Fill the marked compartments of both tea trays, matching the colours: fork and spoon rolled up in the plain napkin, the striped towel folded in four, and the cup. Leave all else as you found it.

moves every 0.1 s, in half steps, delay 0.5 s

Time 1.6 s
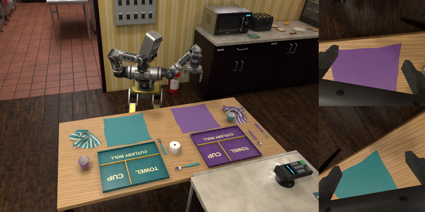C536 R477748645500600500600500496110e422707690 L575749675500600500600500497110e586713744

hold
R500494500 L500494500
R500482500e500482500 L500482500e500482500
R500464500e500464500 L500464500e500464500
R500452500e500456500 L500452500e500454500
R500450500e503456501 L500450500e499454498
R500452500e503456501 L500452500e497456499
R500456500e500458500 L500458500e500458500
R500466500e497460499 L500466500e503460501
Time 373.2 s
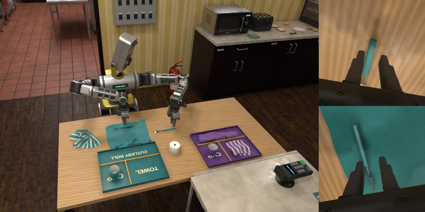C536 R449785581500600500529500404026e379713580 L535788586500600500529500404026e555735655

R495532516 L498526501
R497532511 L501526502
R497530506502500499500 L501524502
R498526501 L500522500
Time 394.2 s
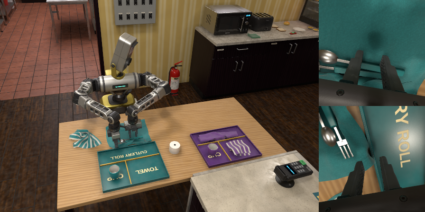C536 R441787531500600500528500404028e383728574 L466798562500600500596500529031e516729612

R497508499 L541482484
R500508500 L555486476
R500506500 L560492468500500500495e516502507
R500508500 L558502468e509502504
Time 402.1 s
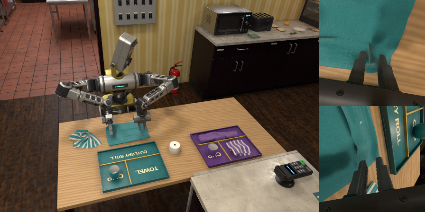C536 R430788556521566428520425437016e357717581 L480787571500600500597500523020e530723623

R498494522516500505500 L491494521500532500500
R498492522516500505500 L491494521500532500503
R498492522517500506500 L491494521502534499500
R498494522519500505500 L493494520502534499500
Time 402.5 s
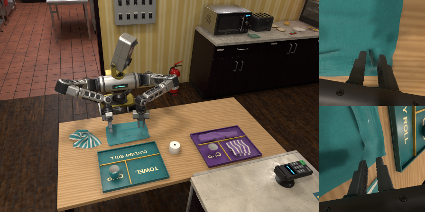C536 R429787561519576437522435428016e355713584 L478785576500600499600500500020e531722625

R498494522518500504500 L491496521500532500500e506496506
R497496523516500505500 L492498523500532500500e506496506
R498500524517500506500 L492500523500534500500e505500504
R498502524519500505504 L492504523500534500500e504504503
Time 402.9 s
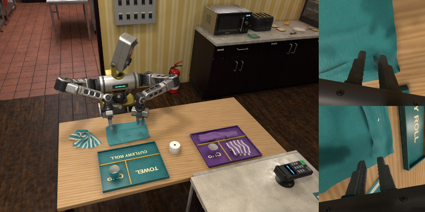C536 R429785566516583447524445420020e355711585 L477784580500600499597500475023e533722626

R498506524519500505500 L492506523500532500500e504504503
R498506524519500505500 L492506523501532502500e504504503
R499506526517500506500 L492506523501532502500
R499506526517500506500 L492508523500532500500
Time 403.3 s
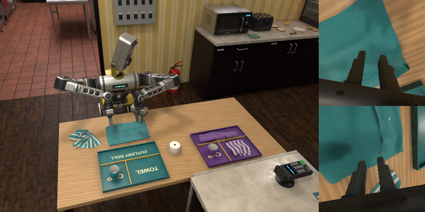C536 R428784571512590458526457414020e354710586 L475783585500600499588500452023e534722627

R499506526519500505500 L490508524500534500500
R498506524519500505500 L490508524500534500500
R498506524519500505500e507500496 L492506523500532500500
R498504524519500505500 L492508523502532499500
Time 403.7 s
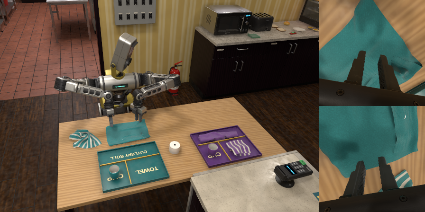C536 R428785576508596472528471409024e355711585 L473784590499600500573500431023e535723627

R498504524516500505500 L492508523502532499500
R499504523516500505504 L493506520500530500505
R498504517512500505500 L495504516500522500500
R499502510508500502500 L497504511500512500500
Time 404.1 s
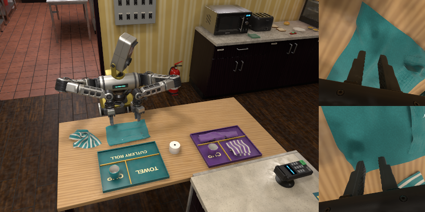C536 R427787583503599487529487405024e356712584 L471786596499600500551500414023e536724627

L497502504500506500500
L498500501
hold
hold
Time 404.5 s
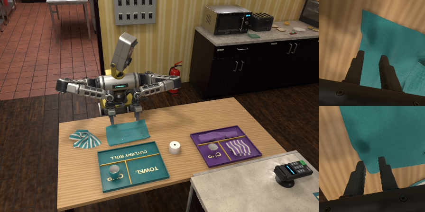C536 R427787587500600498529498404028e358713583 L469787600500600500533500405028e536726627

hold
hold
R501506502 L500506500
R503514501 L500512500
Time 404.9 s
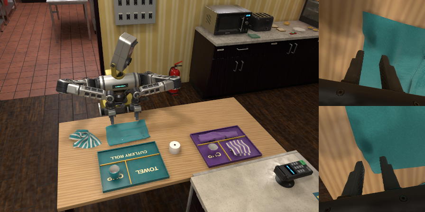C536 R427788588500600500529500404028e358713583 L469788601500600500529500404028e536726627

R503524501 L499522498
R504532500500502500500 L499532498
R504536500 L499536498
R505534502 L499534498e496510493
R503526501 L499526498
R501516502 L499516498
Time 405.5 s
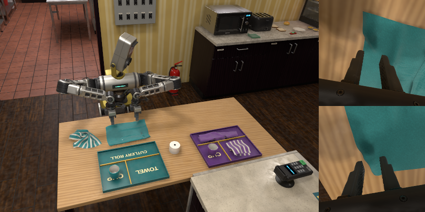C536 R427791588500600500529500404028e359715582 L469791600500600500529500404028e536727626

R503506501499500498500 L500508500
R500502500
hold
hold
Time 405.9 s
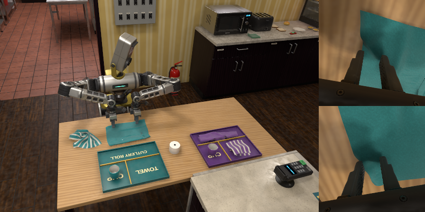C536 R428798588499600500528500404028e361717579 L469797600500600500529500404028e535730625

hold
R500502500 L500502500
R500504500 L500504500
R500506500 L500506500
